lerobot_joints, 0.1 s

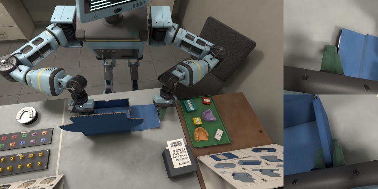R joints 119 43 -94 123 56 -81 81, 522 -151 843, 49 3 -87, 5 -100 0, 9. L joints 108 64 -83 130 55 -71 76, 502 243 839, 51 -13 -85, 5 -98 17, 0. Torso joints 330. Base. Camera 848 93 1607, -54 6 -84, 5 100 4
{"right_j1.pos": 119.1, "right_j2.pos": 42.6, "right_j3.pos": -93.7, "right_j4.pos": 123.2, "right_j5.pos": 55.6, "right_j6.pos": -80.6, "right_j7.pos": 81.2, "right_grip.pos": 8, "left_j1.pos": 108.0, "left_j2.pos": 63.9, "left_j3.pos": -83.2, "left_j4.pos": 130.3, "left_j5.pos": 55.3, "left_j6.pos": -70.7, "left_j7.pos": 76.2, "left_grip.pos": 0, "t1.pos": 329.6, "forward.pos": 0.0, "left.pos": 0.0, "turn_left.pos": 0.0}

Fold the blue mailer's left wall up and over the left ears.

{"right_j1.pos": 118.4, "right_j2.pos": 42.8, "right_j3.pos": -94.1, "right_j4.pos": 123.0, "right_j5.pos": 54.4, "right_j6.pos": -79.7, "right_j7.pos": 81.4, "right_grip.pos": 4, "left_j1.pos": 108.0, "left_j2.pos": 63.7, "left_j3.pos": -83.3, "left_j4.pos": 129.8, "left_j5.pos": 55.4, "left_j6.pos": -70.6, "left_j7.pos": 75.8, "left_grip.pos": 0, "t1.pos": 329.4, "forward.pos": 0.0, "left.pos": -0.1, "turn_left.pos": 0.0}
